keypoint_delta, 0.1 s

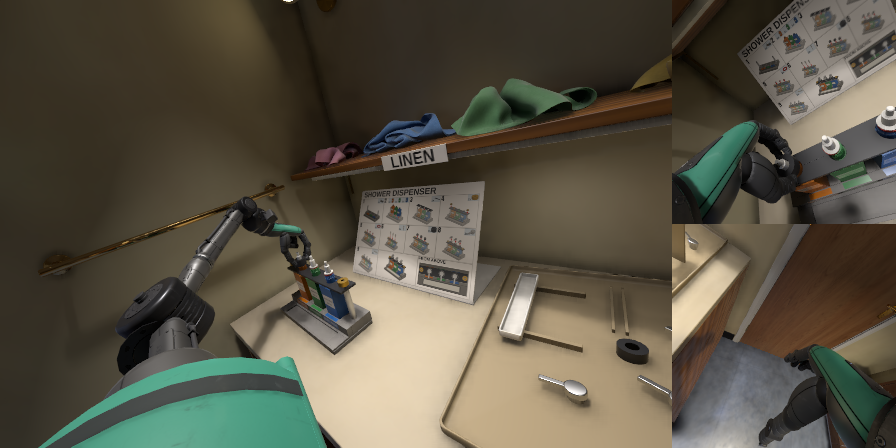R 371 345 -166, 0 100 0, 91 0 41, 96, tips 15 -12 123, 21 106 124, 4 106 125, -13 107 122, -28 104 102. L -190 276 705, 1 100 -1, -70 0 -72, 26, tips 15 -25 124, 24 -66 125, 6 -67 125, -10 -43 56, -22 -42 51. Base. Head 67 9. Camera 438, -8 27 96, 96 27 0

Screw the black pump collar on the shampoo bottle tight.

R500500500 L500499500500500509501499494t500501500i500499500m500499500r500501500l500500500 B500500500 E500500
